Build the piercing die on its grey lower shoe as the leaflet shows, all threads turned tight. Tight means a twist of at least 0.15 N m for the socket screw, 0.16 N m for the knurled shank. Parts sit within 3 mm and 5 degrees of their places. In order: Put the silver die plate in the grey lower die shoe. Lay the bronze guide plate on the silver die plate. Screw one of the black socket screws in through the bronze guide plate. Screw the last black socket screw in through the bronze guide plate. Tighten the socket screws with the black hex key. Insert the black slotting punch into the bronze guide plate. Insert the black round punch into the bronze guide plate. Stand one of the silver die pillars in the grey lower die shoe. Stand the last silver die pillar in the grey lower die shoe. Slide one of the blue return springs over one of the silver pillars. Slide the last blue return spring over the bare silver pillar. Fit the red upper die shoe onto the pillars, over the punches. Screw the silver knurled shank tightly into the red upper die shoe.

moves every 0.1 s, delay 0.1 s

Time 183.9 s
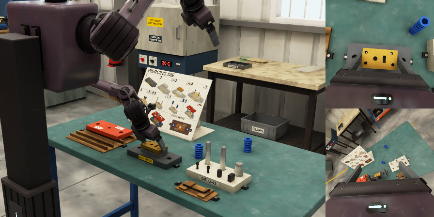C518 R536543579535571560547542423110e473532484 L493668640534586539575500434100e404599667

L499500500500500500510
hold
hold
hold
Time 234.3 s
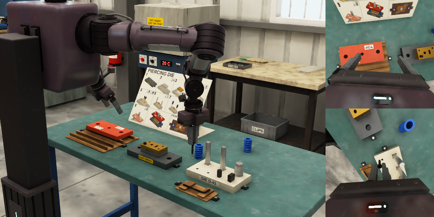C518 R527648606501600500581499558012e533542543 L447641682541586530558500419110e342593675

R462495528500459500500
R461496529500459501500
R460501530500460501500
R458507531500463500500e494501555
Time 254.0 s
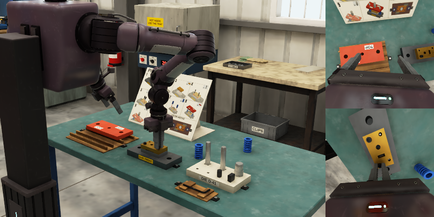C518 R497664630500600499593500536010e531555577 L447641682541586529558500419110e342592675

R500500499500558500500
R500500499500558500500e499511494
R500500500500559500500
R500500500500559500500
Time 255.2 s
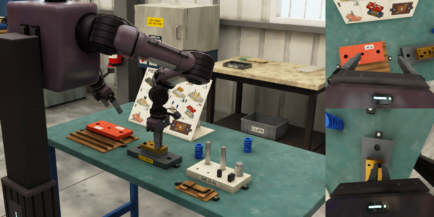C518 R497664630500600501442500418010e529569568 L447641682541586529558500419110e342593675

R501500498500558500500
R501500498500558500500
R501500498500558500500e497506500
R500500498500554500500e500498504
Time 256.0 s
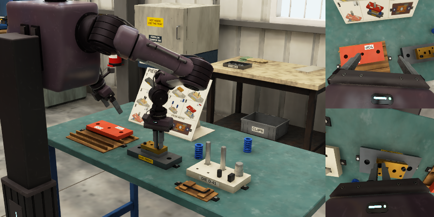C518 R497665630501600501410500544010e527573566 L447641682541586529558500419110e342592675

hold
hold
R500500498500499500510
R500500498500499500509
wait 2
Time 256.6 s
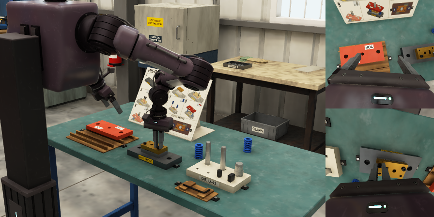C518 R497665630501600501411500545010e527573566 L447641682541586529558500419110e342592675

hold
hold
R499499500500495500500
R498499500500475500500
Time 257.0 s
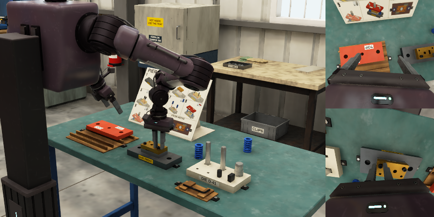C518 R497665630501600501410500544019e527573566 L447641682541586530558500419110e342592675

R498500499500454500500
R499500499500444500500e504489507
R500499499500442500500
R499499499500442500500
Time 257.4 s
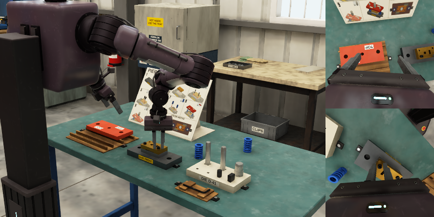C518 R497665630500600501401500487019e528570568 L447641682541586529558500419110e342593675

R499499499500442500500
R499499499500442500500e503488508
R499499499500441500500
R499500499500441500500
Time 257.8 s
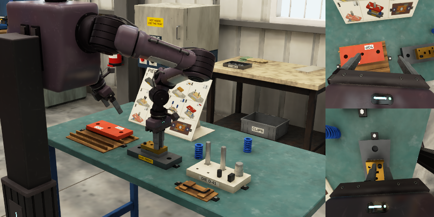C518 R497665630499600500447500415019e530566570 L447640682541586530558500419110e342593675

R500500499500442500500
R500499499500442500500e502488509
R499499499500442500500
R499499499501442500500
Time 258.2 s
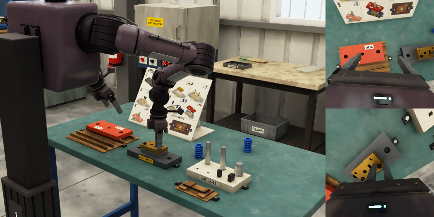C518 R497665630499600499533500406019e530561574 L447641682541586529558500419110e342593675

R500499498500442500500
R500499499500442500500e500486511
R500500499500442500500
R499500500500442500500
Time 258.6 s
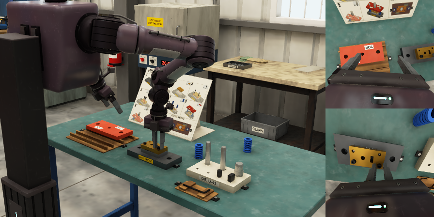C518 R497665630500600499594500466019e531556577 L447640682541586530558500419110e342593675

R499499499500442500500
R500499499500441501500e499484511
R500499499500442501500e498490509
R500499500500442500500e499495505
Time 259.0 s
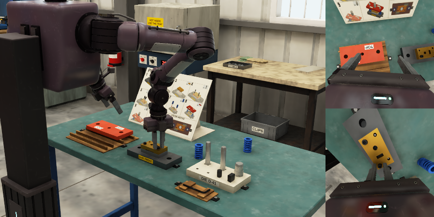C518 R497665630500600499586500551019e530550582 L447641682541586529558500419110e342593675

R500500499500442500500e500501500
R500499499500442500500
R500499499500446500500
R499499500501466500500
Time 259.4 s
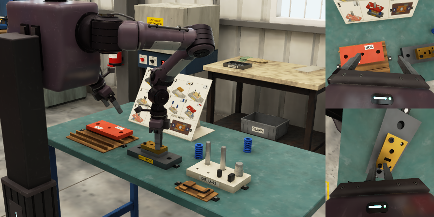C518 R497665630501600499514501599019e530548583 L447640682541586530558500419110e342592675

hold
hold
R500500499500500500500
hold
hold
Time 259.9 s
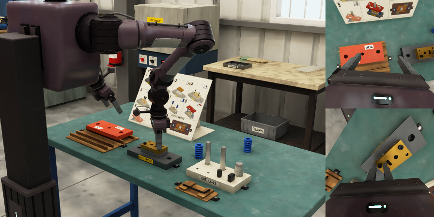C518 R497665630501600500484500599019e530546584 L447641682541586529558500419110e342592675

hold
hold
R499499499
hold
R499499500
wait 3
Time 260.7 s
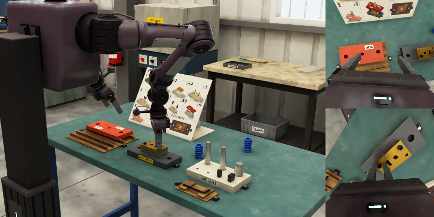C518 R497665630501600500484500599019e530546585 L447641682541586529558500419110e342592675

R500499499500500500480
hold
hold
hold
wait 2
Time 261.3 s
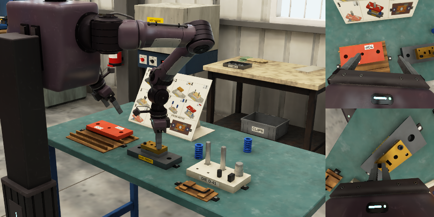C518 R497665630501600500484500599011e530546585 L447641682541586529558500419110e342592675

R499500499500513500500
R499500499500537500500
R499500499500553500500
R499500499500558500500
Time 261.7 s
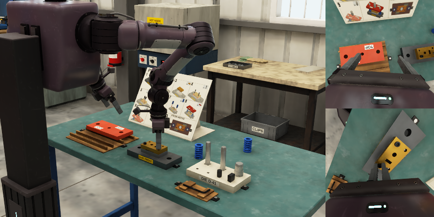C518 R497665630501600500510500599010e530548583 L447641682541586529558500419110e342592675

R499500499500558500500
R499500499500558500500
R499500500500558500500
R499500500500558500500
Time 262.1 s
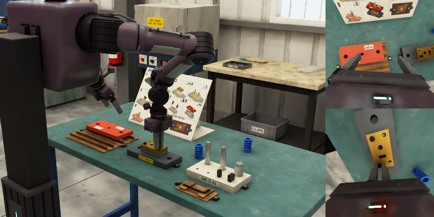C518 R497665630500600499583500555010e531555578 L447641682541586529558500419110e342592675

R499500500500558500500e499512494
R499500500500558500500
R499500500500558499500
R499500500500558499500
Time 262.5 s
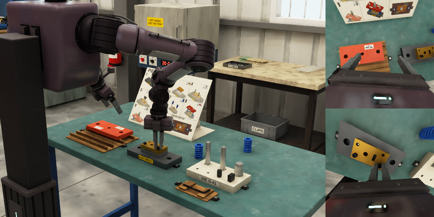C518 R497665630499600499596501470010e530560574 L447641682541586529558500419110e342593675

R499500500500558500500e498509495
R500500500500558500500
R500500500500558500500
R500500500500559500500
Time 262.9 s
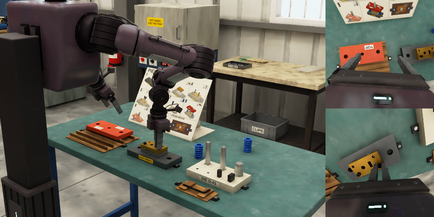C518 R497665630499600500538500407010e530565571 L447640682541586530558500419110e342592675

R500500500500558499500
R500500500500558499500e498508497
R500500500500558500500
R500500500500558500500
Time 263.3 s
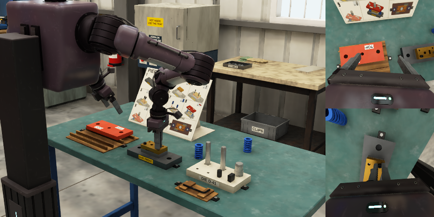C518 R497665630499600500452500413010e529570569 L447641682541586529558500419110e342593675

R500500499500558500500
R500500499500558500500
R500500499500558500500e498503501
R500500499500558500500e500498504
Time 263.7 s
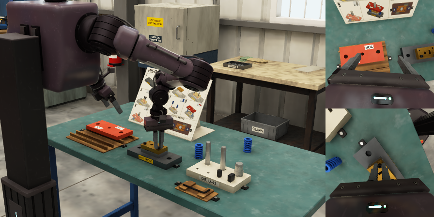C518 R497665630500600501402500482010e527574566 L447641682541586529558500419110e342593675

R500500499500545500500
R500500499500522500500
hold
hold
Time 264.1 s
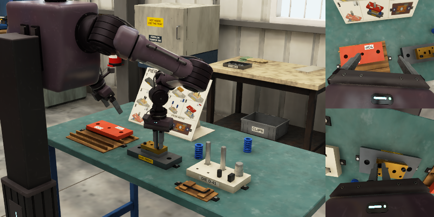C518 R497665630500600501410500544010e527574566 L447641682541586529558500419110e342593675

R499500499500500500510
R499500499500500500509
hold
hold
R499499499500495500500
